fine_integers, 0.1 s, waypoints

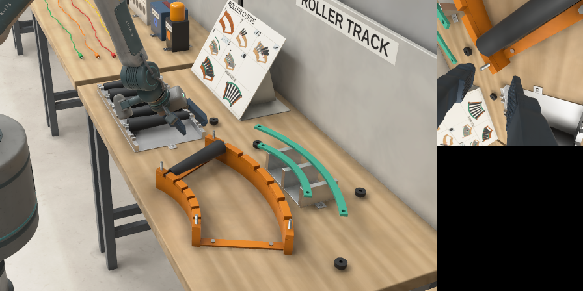R 577 -163 962, 57 2 -82, -66 61 -44, 52. Base. Camera -338 -1369 1838, 56 64 -52, 77 -64 3
57688,-16333,96224,-11438,23040,-3368,5192,0,0,0

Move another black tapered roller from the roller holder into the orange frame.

58697,-12283,96112,-17921,21173,-4854,5191,-3,-1,1
